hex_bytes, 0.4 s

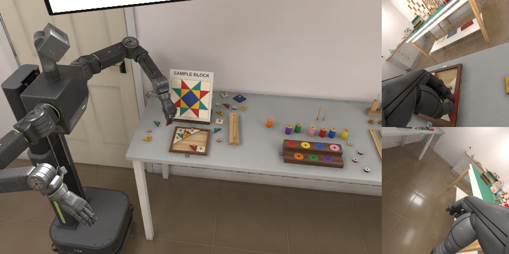R -389 980 678, 0 100 0, 93 0 -35, 81, tips 13 -10 103, 18 89 104, 3 90 105, -11 90 102, -24 88 86. L -129 1108 1357, 0 100 0, -51 0 86, 3, tips 13 -30 104, 20 -44 105, 5 -49 105, -9 -35 49, -18 -34 45. Base. Camera 1200, -1 65 76, 100 1 0

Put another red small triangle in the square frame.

7FC8028028008008000008008008008008008008008008008008008008008008007B953486A7F3806B93FFF7F37F6801800800800800800800800800800800800800800800800
